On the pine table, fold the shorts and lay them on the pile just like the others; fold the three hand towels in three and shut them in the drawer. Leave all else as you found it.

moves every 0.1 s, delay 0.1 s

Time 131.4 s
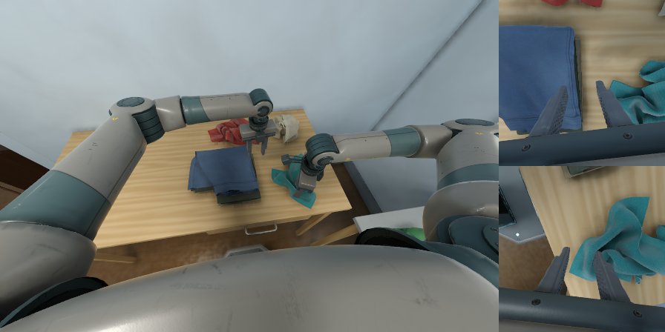C558 R549657319500600500529500596042e632578315 L508652361499600500597501525049e430574330 E491557

R522506492500506500504 L532513493500507500500
R521507492500506500500 L531514493501507500500
R520508492500506500500 L530514493501507500500
R518509492500506500500 L529514493501507500500e531506497
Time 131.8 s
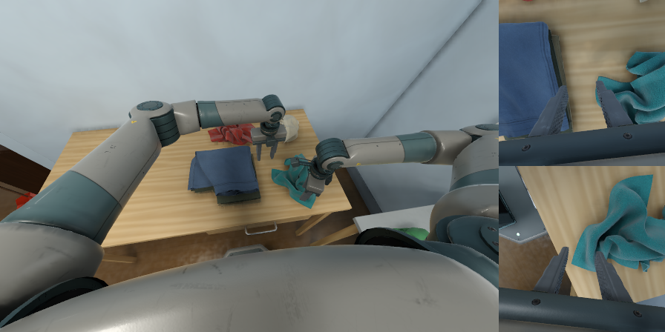C558 R556659317500600500535500594046e639577309 L518656359500600500598500517049e439577329 E491557

R517510492500506500504 L528515493500507500500
R515510493500506500500 L526516493500507500500
R514510494500506499500 L524516493500507499500
R510508495 L517511494
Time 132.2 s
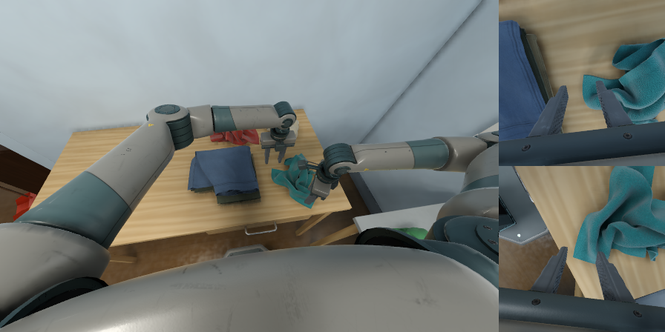C558 R561662315499600500541500591050e643576303 L527661357499600500599501510049e449579328 E491557

L509506497
R502501498500501500500 L503502498
hold
hold
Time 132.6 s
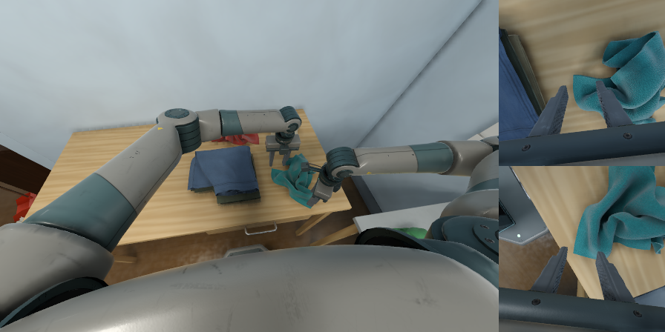C558 R564664314500600500545500590050e644576301 L532664356500600500600500506049e453581327 E491557

R499499499
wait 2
R498499499
R497499499 L499499498
R497499499
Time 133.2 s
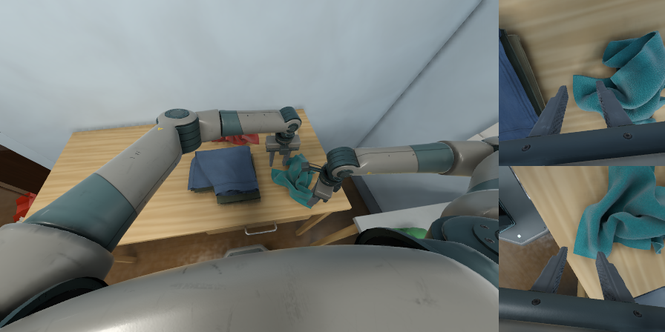C558 R564664314500600500545500589050e645576301 L532664356500600500600500506049e453581327 E491557

hold
hold
hold
R499508497501501500500 L497507498500504499500
R498516496502502499500 L494516496500507499500
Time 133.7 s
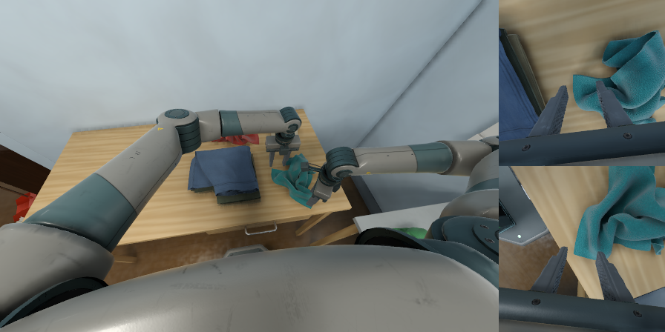C558 R563664314500600500545500589050e644576301 L532664356500600500600500506049e453581327 E491557

R498523495502503499500 L493523495500510498500
R498524496502503499500 L493524495500511498500
R499522497502503499500 L495521496500512497500
R499519497502503499500 L496519497500511497500
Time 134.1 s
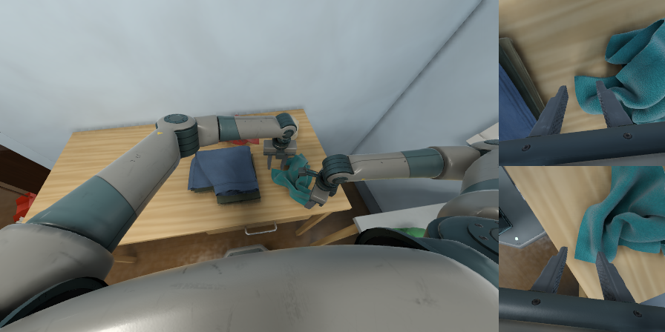C558 R563671313501600502547498588050e643580301 L530671355502600500600498495049e451584326 E491557

R499517498 L497517498500508498500
R499515498 L498515499
R499513499 L499513499
R500511499e497503502 L500511498
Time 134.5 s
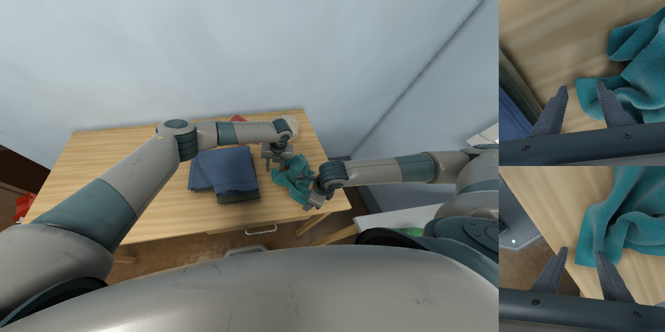C558 R563677313502600503549497587050e642583301 L529677355504600499599496487049e449588325 E491557

R500509499 L500509498
R499507499501500500495 L499507499501500500494
R499505500 L500504499
R500503500501500499495 L501502499500500499491
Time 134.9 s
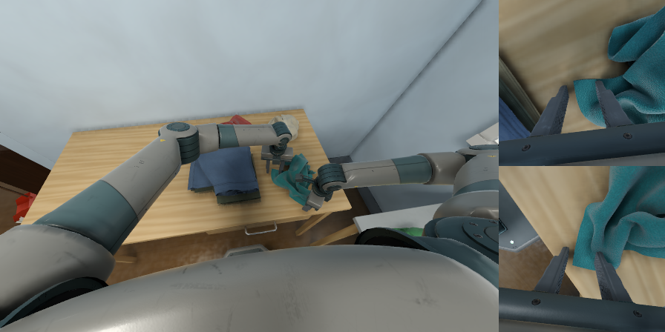C558 R563680313502600504549496587045e641584301 L530680355504600499599496487044e450590325 E491557

R501502501 L502501499
R501502502500500499495 L502501499500500499494
R502502503 L503501498500500499500
R502502502500500500494 L503501498500500499496
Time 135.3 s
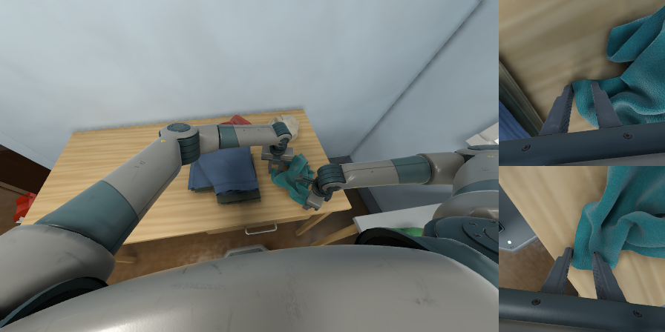C558 R564680314503600505549495587035e641585302 L530680355505600499599495487032e451590325 E491557

R502502503501500500500 L504501498
R502502502501500499495 L504501498500500499495
R502502503501500499500 L504501498500500498500
R502502502501500499496 L503501498500500498496
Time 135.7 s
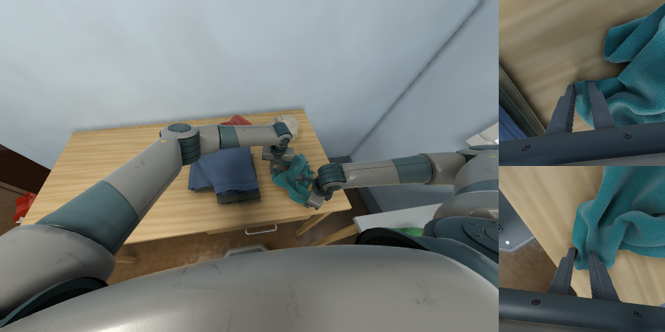C558 R564680315503600506549494587024e642584302 L531680355506600499599494487023e451591325 E491557

R502502503502500499500 L503501498500500497500
R502502503502500498495 L503501498499500497496
R502502503502500498500 L504501498
R502502503502500498493 L503501498499500498492
